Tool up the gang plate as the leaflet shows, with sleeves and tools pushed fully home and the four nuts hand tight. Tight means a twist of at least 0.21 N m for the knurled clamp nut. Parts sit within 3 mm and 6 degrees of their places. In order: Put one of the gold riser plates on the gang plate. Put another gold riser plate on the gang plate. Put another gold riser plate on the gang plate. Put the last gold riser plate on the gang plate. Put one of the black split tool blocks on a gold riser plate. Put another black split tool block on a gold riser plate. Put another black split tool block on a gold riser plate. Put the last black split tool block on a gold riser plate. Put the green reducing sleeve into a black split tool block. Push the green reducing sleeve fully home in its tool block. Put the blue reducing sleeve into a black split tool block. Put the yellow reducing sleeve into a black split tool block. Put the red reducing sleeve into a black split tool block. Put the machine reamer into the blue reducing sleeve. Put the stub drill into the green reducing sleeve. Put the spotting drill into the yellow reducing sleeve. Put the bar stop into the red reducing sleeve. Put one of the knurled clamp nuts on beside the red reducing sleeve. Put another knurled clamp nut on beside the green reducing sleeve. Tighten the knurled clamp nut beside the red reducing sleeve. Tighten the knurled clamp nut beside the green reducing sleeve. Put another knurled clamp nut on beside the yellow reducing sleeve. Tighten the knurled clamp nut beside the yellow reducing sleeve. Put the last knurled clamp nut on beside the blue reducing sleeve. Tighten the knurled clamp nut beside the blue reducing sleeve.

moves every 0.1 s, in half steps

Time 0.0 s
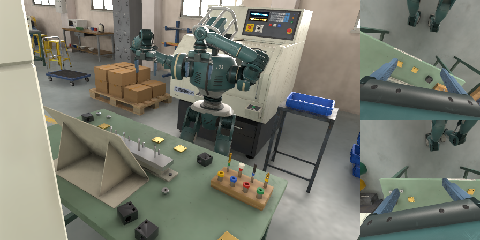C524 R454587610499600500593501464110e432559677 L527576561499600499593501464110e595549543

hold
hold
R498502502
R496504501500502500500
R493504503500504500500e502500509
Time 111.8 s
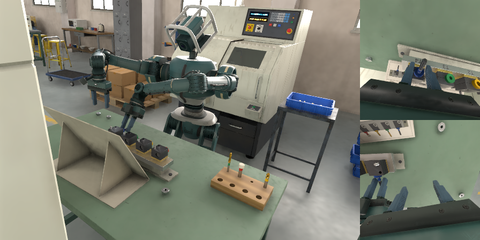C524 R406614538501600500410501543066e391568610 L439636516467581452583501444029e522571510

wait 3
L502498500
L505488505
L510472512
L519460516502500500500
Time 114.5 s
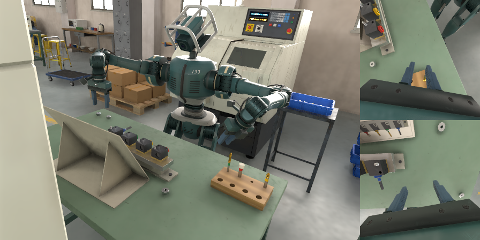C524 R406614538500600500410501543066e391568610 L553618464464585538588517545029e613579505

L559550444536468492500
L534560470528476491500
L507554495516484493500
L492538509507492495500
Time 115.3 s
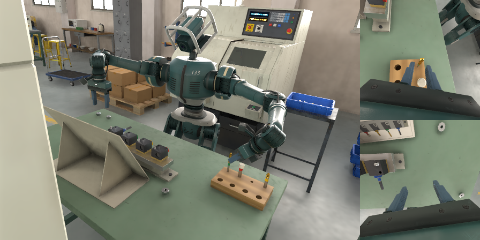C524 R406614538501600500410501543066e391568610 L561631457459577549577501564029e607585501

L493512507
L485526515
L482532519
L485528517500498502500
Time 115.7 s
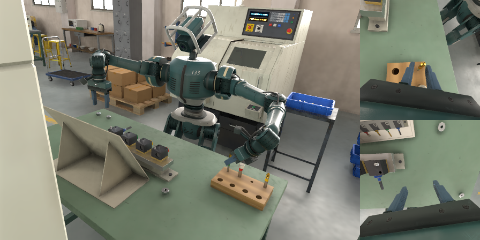C524 R406614538501600500410501543066e391568610 L558636460459577549577501564029e609587502

L492516511
hold
hold
L500500500500500500471
hold
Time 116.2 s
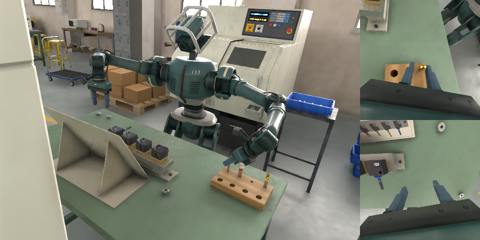C524 R406614538501600500410501543066e391568610 L557638461458577548577501564026e610587503

hold
hold
hold
hold
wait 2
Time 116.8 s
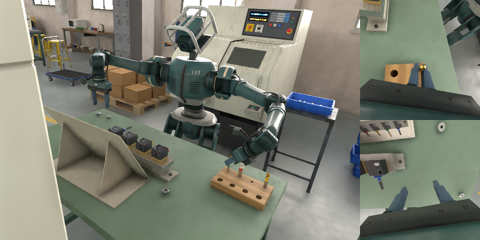C524 R406614538501600500410501543066e391568610 L557638461458577548577501564008e610587503

L498476500
L496452501
L484450511493504503500
L463464524484508507500
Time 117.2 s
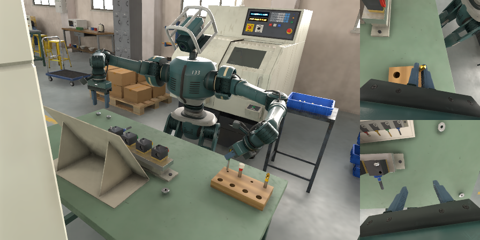C524 R406614538501600500410501543066e391568610 L555630462458578547577503563008e611585504

L437478541470514511500
L416488558452522515500e540486528
L404494566444526516500
L400498567440528515500
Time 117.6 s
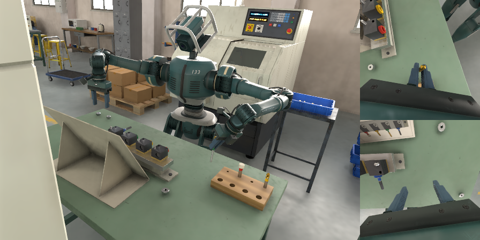C524 R406613538500600500410501543066e391568610 L538627473457586526584529545008e618582508

L398504566439530511500
L396504566439532509500
L396506566438532505500
L398508564439532501500e434484459
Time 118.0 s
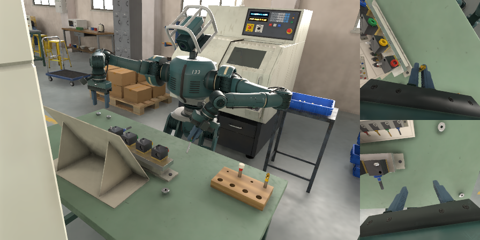C524 R406614538500600500410500543066e391568610 L518628486454589499588545512008e614582506

L396508564439530499500
L397510562438530494500
L397510560437528490500
L395512560437528488500
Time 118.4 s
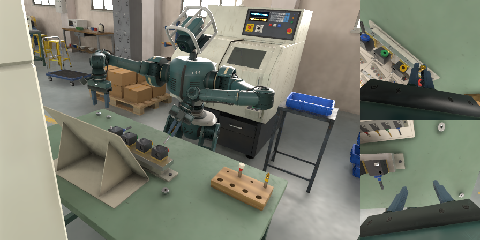C524 R406613538500600500410501543066e391568610 L495630500454583468588538471008e587578494

L394514555437526486500
L397516548440524485500
L414518535454518487500
L437520519471510491500
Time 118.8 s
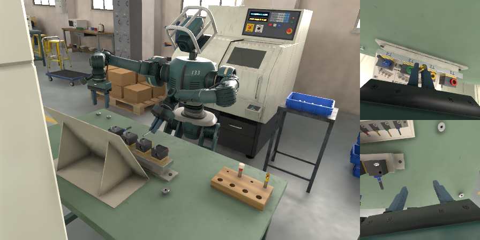C524 R406614538500600500410501543066e391568610 L471634512454566440582506443008e549578496

L466514508487504495500
L489504502
hold
hold
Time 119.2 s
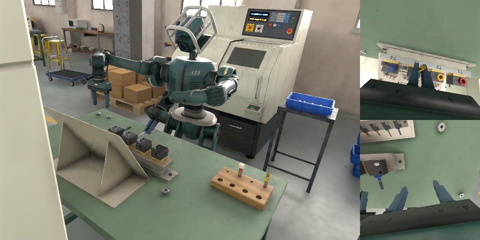C524 R406614538500600500410501543066e391568610 L466636513454563437581501441008e542579498

L497500495500500498500
L496502491
L494502491
L493500493
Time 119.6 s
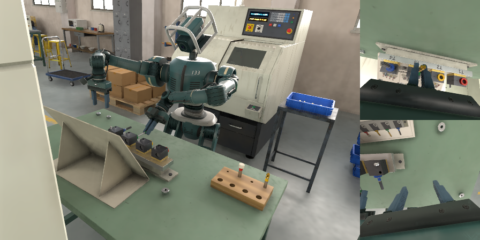C524 R406614538501600500410501543066e391568610 L465636512454563438581500441008e543578498

L493500493
L496500491500502500500
L496500491
hold
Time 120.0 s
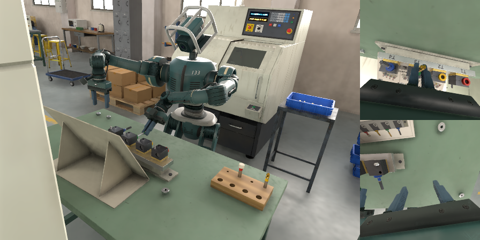C524 R406614538501600500410501543066e391568610 L464636510454563438580500440008e543578497

hold
hold
L490500488500498500500
L480500474
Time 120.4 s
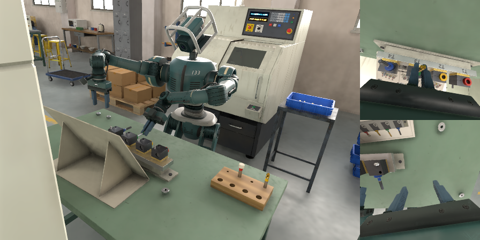C524 R406614538500600500410501543066e391568610 L463636508454563437581500441008e543578497

L475500469500496500500
L475500469
L480500476500496500500
L488500486
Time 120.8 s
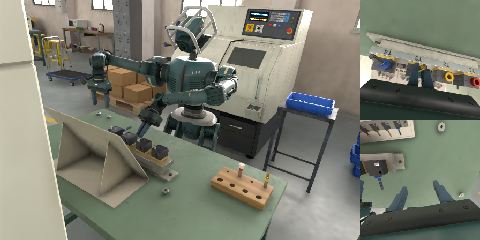C524 R406614538500600500410501543066e391568610 L458636502456563436582500443008e542578498

L495500493
hold
L498500498
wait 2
L498500498500500500520
hold
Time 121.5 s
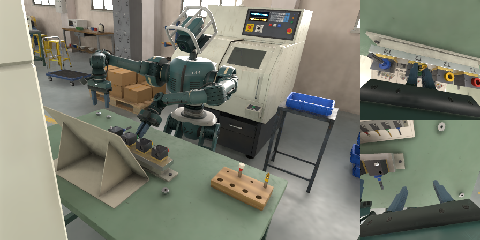C524 R406614538500600500410501543066e391568610 L458636502456563436582500443012e542578498

hold
hold
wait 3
L500500502
L505492507
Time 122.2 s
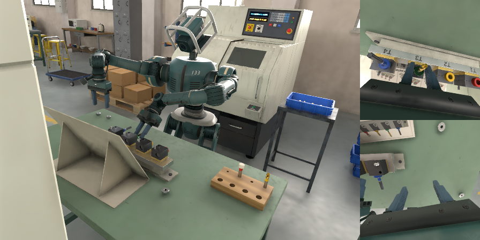C524 R406614538501600500410501543066e391568610 L458636502456563436582500443028e542578498

L511478516
L514464515
L511454506502498500500
L529452489507492507500
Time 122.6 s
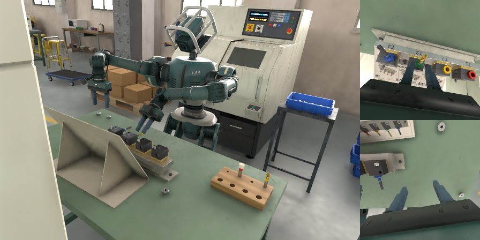C524 R406614538501600500410501543066e391568610 L460628505456564437583501444028e543574498

L560456473515484519500
L589464462522474533500
L606470455531468542500
L613474452536464545500
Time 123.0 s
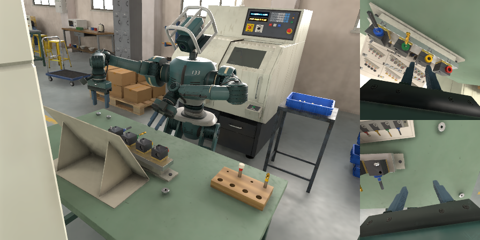C524 R406614538501600500410501543066e391568610 L478620497453564439588528461028e568575493

L615476450536462545500
L613480450537460543500
L615482448539460544500
L616486446541462544500
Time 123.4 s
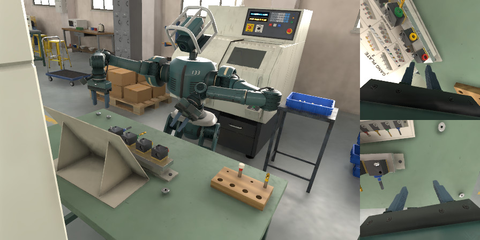C524 R406614538501600500410501543066e391568610 L504615486448563443577564499028e605582500

L618488447541462544500
L618488447541462542500
L616490444541462542500
L616494444541462540500
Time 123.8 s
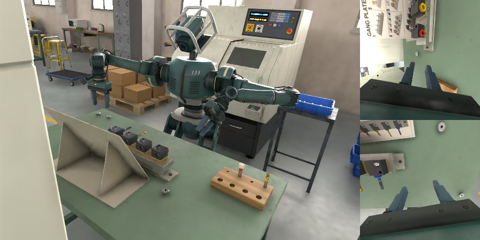C524 R406614538501600500410501543066e391568610 L530613474442562447547578541028e633585524

L618496445543462541500
L616500444543464541500
L617502442546464539500
Re500500502 L615508442546464537500e517506542
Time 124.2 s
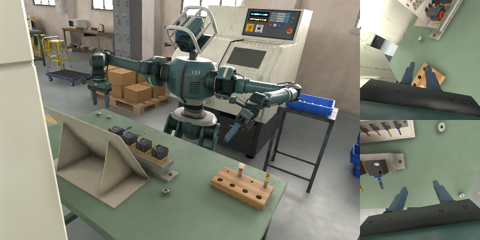C524 R406614538501600500410501543066e391568610 L556613462437561451507567574028e643584542

L612514444546464537500e510510524
L612524444548464537500
L608534443548466537500
L598546443546466535500
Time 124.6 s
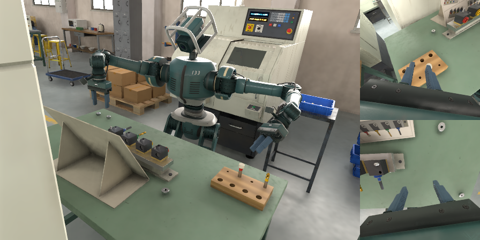C524 R406614538501600500410501543066e391568610 L578616451433559455474538588028e644585545

L583564446545468531500
L559568456536474525500
L529558473520484514500
L508538487509492506500
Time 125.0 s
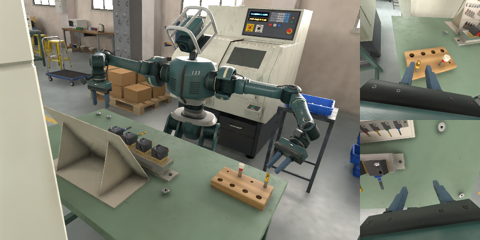C524 R406614538500600500410501543066e391568610 L594629441429556458451503587028e641586537

L501516496
hold
hold
hold
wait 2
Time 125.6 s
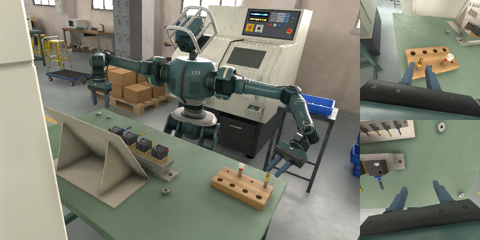C524 R406614538501600500410501543066e391568610 L594633440429556457449501586028e640586536

L498498500
hold
hold
hold
L489508492
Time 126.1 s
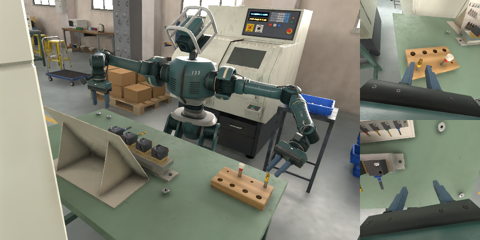C524 R406614538501600500410501543066e391568610 L594633440429556457449501586028e640586536

L478518486500502498500
L475522483
L478520486
L487512492
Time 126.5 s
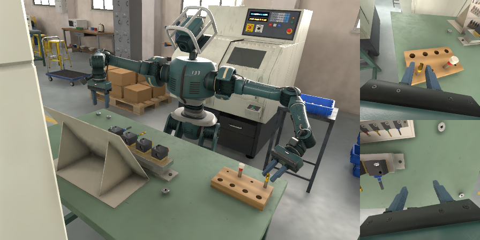C524 R406614538501600500410501543066e391568610 L589637436429557458450501586028e638587531

hold
hold
L500500500500500500472
hold
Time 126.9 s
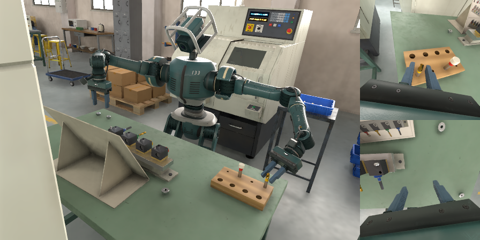C524 R406614538501600500410501543066e391568610 L589637436429557458450501586024e638587531

hold
hold
hold
hold
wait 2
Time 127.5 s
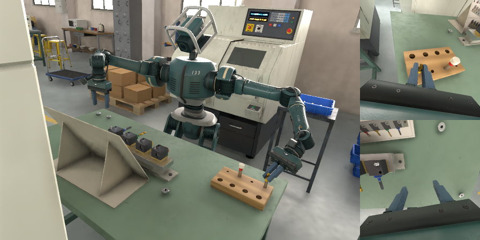C524 R406614538501600500410501543066e391568610 L589637436429557458450501586011e638587531

L500474500
L496444501496502497500
L481422513486510489500
L463414526471522478500
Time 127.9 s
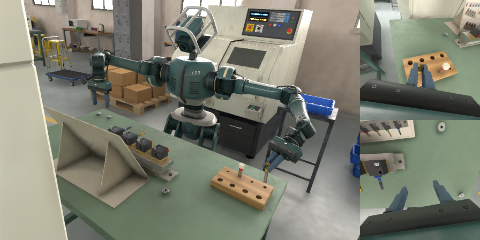C524 R406614538501600500410501543066e391568610 L586624438431558457455511588011e639586534

L435426545460534466500
L411444561453542457500
L400466569450546454500
L397484572450550454500
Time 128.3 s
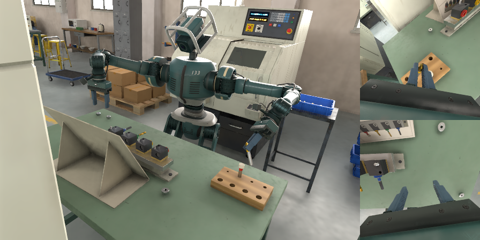C524 R406614538501600500410501543066e391568610 L566614451438565456494552585011e641585538

L394498576452552454500
L392506575454552453500
L393512573456552453500
Re500502500 L395518574458552453500e463492438
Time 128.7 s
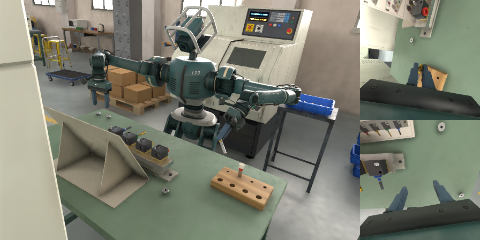C524 R406614538500600500410501543066e391568610 L543616468445571455546570555011e638585532

L397522572458554451500
L395524570458556451500
L395532570462556452500
L398532568464556453500e384482403
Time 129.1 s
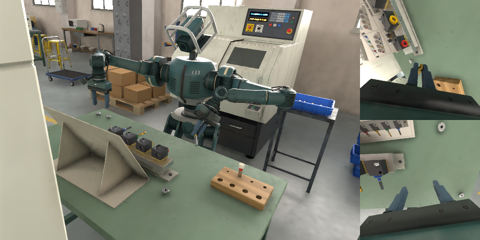C524 R406614538500600500410500543066e391569610 L519622483454576454583555506011e623582513

Re500498500 L396534566466558451500e360474409
L396536564467558449500e344478418
L397542562468558451500e334476438
L400544555472556454500e334480463
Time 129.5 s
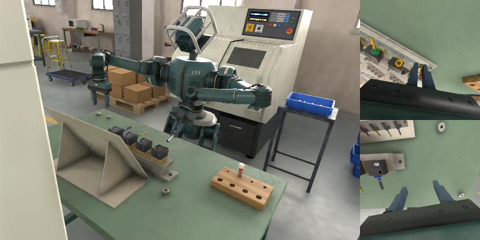C524 R406614538500600500410500543066e391568610 L499629495462580453591521463011e589577495

L416538537480542466500
L439530523490526480500
L468516510495514493500
hold
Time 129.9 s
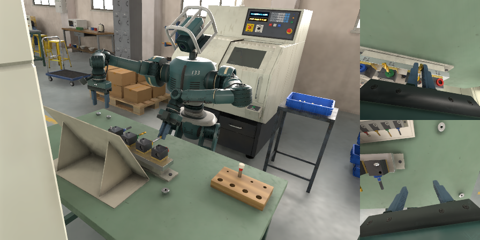C524 R406614538500600500410500543066e391568610 L485636501466581452581500442011e568576493

L500500500
hold
hold
L497500495
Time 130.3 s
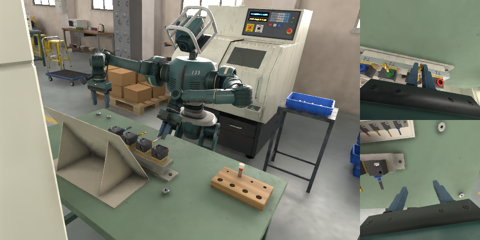C524 R406614538501600500410501543066e391568610 L485636501466581452581500442011e568576493

L494498491500498500500
L494498491
L493500493
L493500493
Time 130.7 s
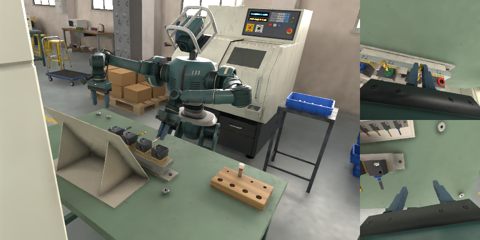C524 R406614538500600500410501543066e391568610 L483636499466581452582500443011e568576493

L494500491
hold
hold
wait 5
L502500500500500498500
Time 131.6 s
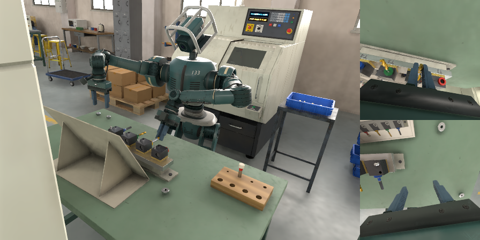C524 R406614538501600500410501543066e391568610 L482636498466581452582500443011e567576493

hold
hold
L490502486
L478502474
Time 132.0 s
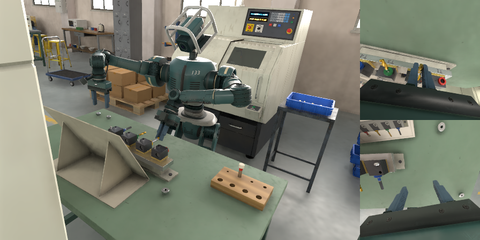C524 R406614538500600500410501543066e391568610 L482636497467581452582499442011e567576493

L476500467500498500500
L475500469
L480500476500498500500
L488502486
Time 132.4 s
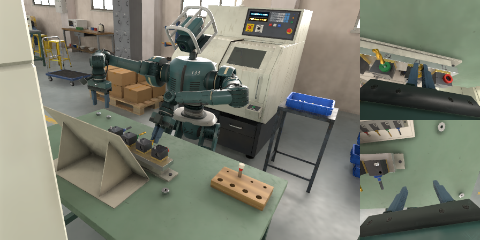C524 R406614538500600500410501543066e391568610 L477636491468581452583499444011e564577493

L493502493
hold
hold
L496500497500500500518
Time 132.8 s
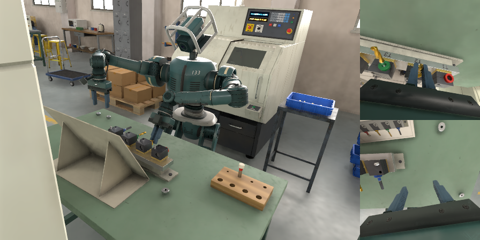C524 R406613538500600500410501543066e391568610 L476636489468581451583499444011e564577493

hold
hold
hold
L502500502
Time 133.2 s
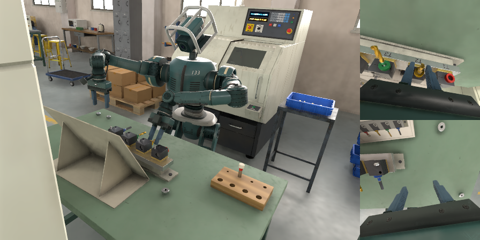C524 R406614538501600500410501543066e391568610 L476636489468581451583499444029e563577493

hold
L504496503500500500511
L507480507
L512464514
